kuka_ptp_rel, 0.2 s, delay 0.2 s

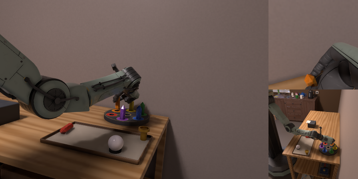R joints 4 42 60 41 -58 13, 868 126 883, 11 74 -66, 99 -14 2, 10, tips 18 36 148, 21 76 150, 9 54 76, -14 51 68. Torso joints 547. Base. Camera 104 -469 1098, 82 54 -16, 56 -83 7

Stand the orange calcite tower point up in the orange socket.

PTP_REL {A1 0.09, A2 0.16, A3 -1.14, A4 0.79, A5 0.59, A6 -1.08}
GRIP(0.0)
SET_thumb({thumb_x 0.9, thumb_y 0.8, thumb_z -1.0})
SET_index({index_x 0.0, index_y -1.2, index_z -0.2})
